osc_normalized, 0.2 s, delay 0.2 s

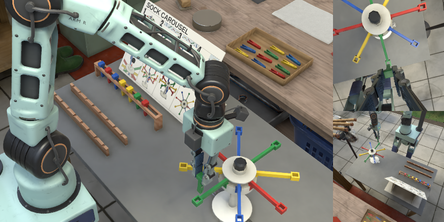R 331 -204 286, -1 0 -100, 7 -100 0, 20. Base. Camera -121 -688 1152, 41 57 -71, 82 -58 0

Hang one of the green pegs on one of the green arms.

[-0.002, -0.003, -0.079, 0.000, 0.000, 0.000, 1.00, 0.000, 0.000, 0.000]
